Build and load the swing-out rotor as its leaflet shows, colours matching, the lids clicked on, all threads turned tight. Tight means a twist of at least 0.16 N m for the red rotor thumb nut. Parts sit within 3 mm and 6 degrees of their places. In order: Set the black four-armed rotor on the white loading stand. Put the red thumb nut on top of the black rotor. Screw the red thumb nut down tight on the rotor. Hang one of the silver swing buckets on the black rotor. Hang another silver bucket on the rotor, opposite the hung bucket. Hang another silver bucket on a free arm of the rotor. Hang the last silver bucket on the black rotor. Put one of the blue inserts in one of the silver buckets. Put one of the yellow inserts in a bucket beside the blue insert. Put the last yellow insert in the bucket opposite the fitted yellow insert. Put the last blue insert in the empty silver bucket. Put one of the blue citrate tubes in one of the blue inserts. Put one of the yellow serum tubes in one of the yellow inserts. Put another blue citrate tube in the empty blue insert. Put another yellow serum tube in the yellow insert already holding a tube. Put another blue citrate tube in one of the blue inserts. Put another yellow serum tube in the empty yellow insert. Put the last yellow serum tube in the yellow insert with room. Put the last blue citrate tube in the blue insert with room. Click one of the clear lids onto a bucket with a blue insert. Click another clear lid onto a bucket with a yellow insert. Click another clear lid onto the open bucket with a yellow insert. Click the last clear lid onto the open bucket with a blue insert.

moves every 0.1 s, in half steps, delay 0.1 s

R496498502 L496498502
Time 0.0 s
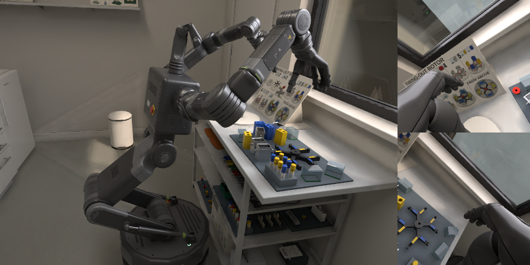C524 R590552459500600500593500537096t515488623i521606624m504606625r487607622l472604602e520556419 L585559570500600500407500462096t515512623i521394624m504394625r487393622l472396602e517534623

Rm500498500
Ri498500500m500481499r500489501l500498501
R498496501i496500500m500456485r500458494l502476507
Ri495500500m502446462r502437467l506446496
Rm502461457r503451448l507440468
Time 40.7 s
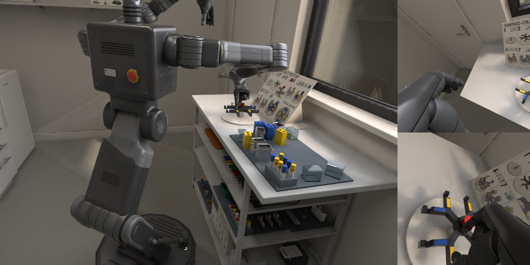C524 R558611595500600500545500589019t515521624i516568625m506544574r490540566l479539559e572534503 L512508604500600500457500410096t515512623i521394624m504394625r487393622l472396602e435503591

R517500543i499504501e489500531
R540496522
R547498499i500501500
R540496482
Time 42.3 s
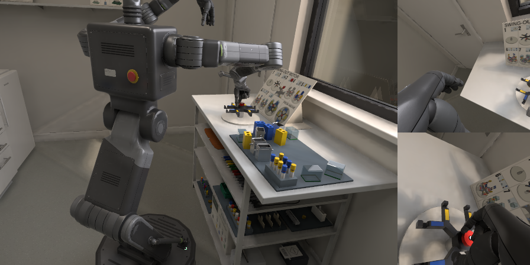C524 R564611601499600500544500590023t515522624i516576626m506544574r490540566l479539559e571534507 L512508605500600500457500410096t515512623i521394624m504394625r487393622l472396602e435503591

R531498473i499499500
R520500474i499495500
R513500486i499493500
R511498503i500492499
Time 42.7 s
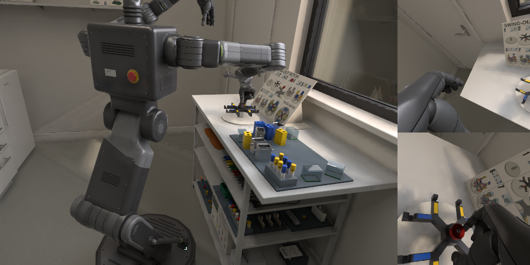C524 R568611598500600500545500589023t515521624i514574626m506544574r490540566l479539559e572534503 L512508604500600500457500410096t515512623i521394624m504394625r487393622l472396602e435503591

R494498523
R477500534i501500500e486500539
R477502525
Ri500502500
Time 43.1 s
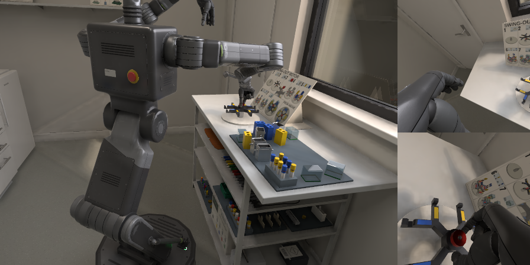C524 R566612603500600500545500589021t515521624i515571625m506544574r490540566l479539559e570534509 L512508605500600500457500410096t515512623i521394624m504394625r487393622l472396602e435503591

hold
R498496496
R496496497
R482496500
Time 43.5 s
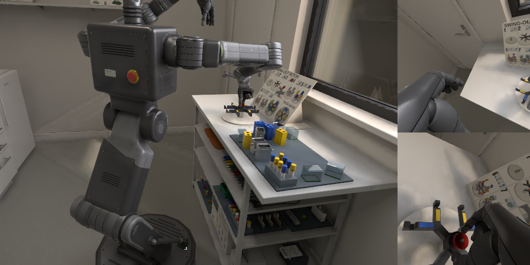C524 R566612603500600500545500589022t515521624i515573625m506544574r490540566l479539559e570534508 L512508604500600500457500410096t515512623i521394624m504394625r487393622l472396602e435503591

R459494499
R460494496
R490494489
R520496483
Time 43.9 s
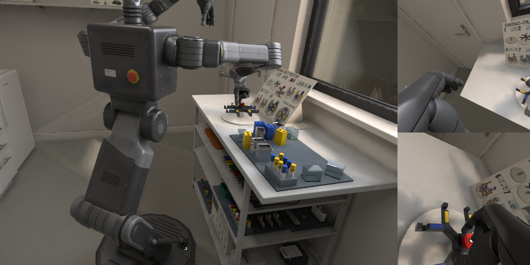C524 R561611602500600500545500589022t515521624i515573625m506544574r490540566l479539559e570534509 L512508605500600500457500410096t515512623i521394624m504394625r487393622l472396602e435503591

R535498480
R533500476
R521500476i499494500
R516498483
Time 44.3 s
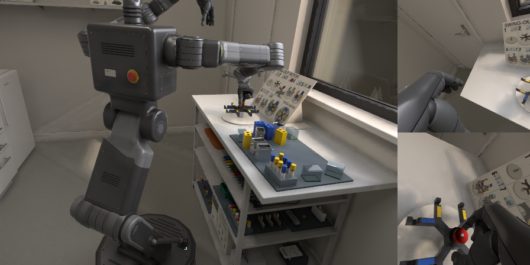C524 R567611599500600500545500589024t515521624i514577626m506544574r490540566l479539559e572534504 L512508605500600500457500410096t515512623i521394624m504394625r487393622l472396602e435503591

R513496500i500492499
R505498515i501492499
R483500529i501497500e487498536
R476502528i500501500
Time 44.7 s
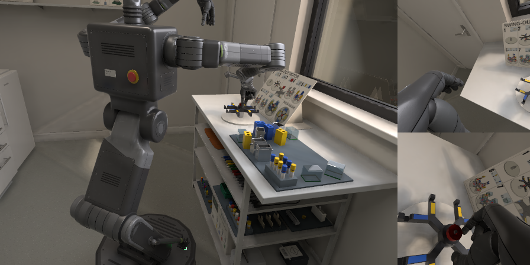C524 R568612601500600500545500589021t515521624i515570625m506544574r490540566l479539559e571534506 L512508604500600500457500410096t515512623i521394624m504394625r487393622l472396602e435503591

R483498515i500502500
R494500501
Ri500501500
hold
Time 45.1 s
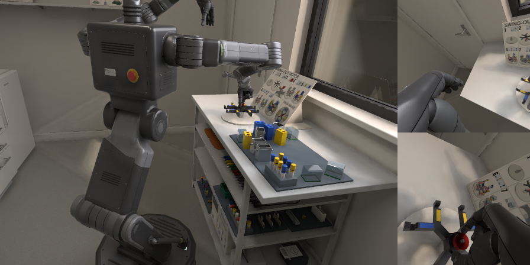C524 R566612603500600500545500589021t515521624i515572625m506544574r490540566l479539559e570534509 L512508604500600500457500410096t515512623i521394624m504394625r487393622l472396602e435503591

hold
hold
Rt500504500i500496500
hold
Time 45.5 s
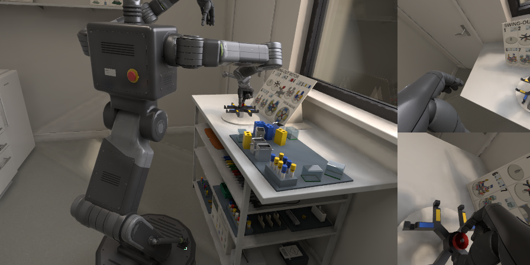C524 R566612603500600500545500589020t515522624i515571625m506544574r490540566l479539559e570534509 L512508604500600500457500410096t515512623i521394624m504394625r487393622l472396602e435503591

Rt500504500i500496500
Rt500503500i500496500
Rt500503500i500501500
Rt500503500i500501500
Rt500499500i500498499
Rt501511497i501485496m500500498r500500499l500500499
Rt503524492i504474491m500500497r500500497l501500497
Rt504531488i506467487m500500497
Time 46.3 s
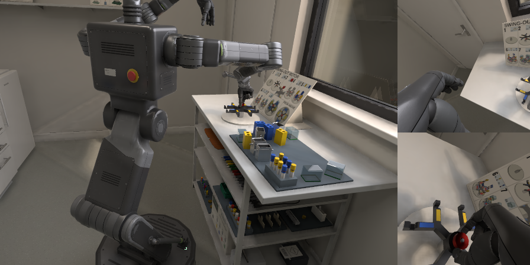C524 R566612603500600500545500589012t515528624i515567625m506544573r490540565l479539559e570534509 L512508604500600500457500410096t515512623i521394624m504394625r487393622l472396602e435503591

R496496497500506500500i505469487m500500497r500500497l501501497
R496496497500516500500t504528490i505472489m500500497r500500497
R496496497500524500500t504531488i505469487m500500497l500500498
R497496499500530500500i506469487m500500497r500500497l500500498
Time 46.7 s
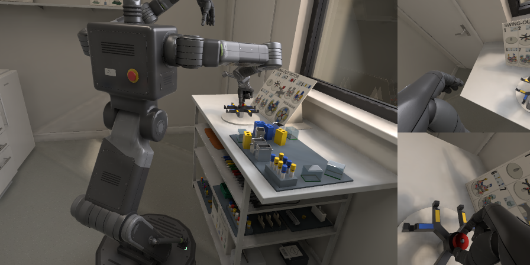C524 R566612603499600500551500586011t514529624i515566625m507544569r491540561l479540555e570534509 L512508604500600500457500410096t515512623i521394624m504394625r487393622l472396602e435503591

R499496498500534500500m500500497l500500498
R497496499499536498500t506530487m500500497r499501497l500501498
R498496496499538498500
R498496496499536498500t509530488m500500497l500501499
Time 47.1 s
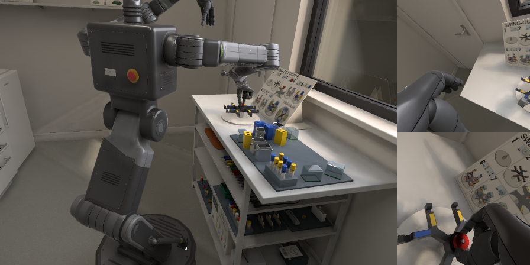C524 R566612603500600500569500573011t511529624i516566625m507544565r490541558l479540552e568536513 L512508604500600500457500410096t515512623i521394624m504394625r487393622l472396602e435503591

R500496496500532500500m500501498r500501499l500501499
R500496496500522500500
R500496496500516500500e494496514
R496496497500496500500t511531487r500501499
